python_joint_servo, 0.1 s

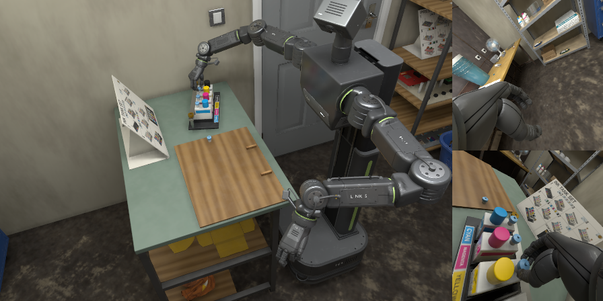R joints 89 80 -115 56 144 -53 -77, 460 -598 132, 0 0 -100, 87 50 0, 14, tips 13 25 104, 19 52 106, 5 51 104, -9 36 47, -18 35 43. L joints 97 90 -99 110 57 -68 62, 471 487 231, 0 0 -100, -82 -57 0, 39, tips 13 -13 105, 20 -65 106, 6 -65 105, -9 -34 56, -18 -33 50. Torso joints 761. Base. Camera 733 930 1127, -18 -70 -69, -95 31 -7
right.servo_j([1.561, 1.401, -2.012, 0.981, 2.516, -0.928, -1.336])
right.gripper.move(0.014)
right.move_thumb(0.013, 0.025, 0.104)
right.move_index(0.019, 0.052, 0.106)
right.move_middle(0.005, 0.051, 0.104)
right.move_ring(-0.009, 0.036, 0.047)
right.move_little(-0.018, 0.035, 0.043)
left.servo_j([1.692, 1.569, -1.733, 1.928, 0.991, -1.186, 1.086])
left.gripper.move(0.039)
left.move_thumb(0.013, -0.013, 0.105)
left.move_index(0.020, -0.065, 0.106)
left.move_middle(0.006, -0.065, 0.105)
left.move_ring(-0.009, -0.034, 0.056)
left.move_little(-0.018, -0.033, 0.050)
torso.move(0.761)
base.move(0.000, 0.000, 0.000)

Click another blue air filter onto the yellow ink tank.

right.servo_j([1.556, 1.400, -2.012, 0.979, 2.521, -0.926, -1.340])
right.gripper.move(0.000)
right.move_thumb(0.015, 0.047, 0.096)
right.move_index(0.017, 0.037, 0.100)
right.move_middle(0.005, 0.041, 0.100)
right.move_ring(-0.009, 0.036, 0.046)
left.move_middle(0.006, -0.066, 0.105)
left.move_ring(-0.009, -0.033, 0.056)
left.move_little(-0.018, -0.033, 0.049)
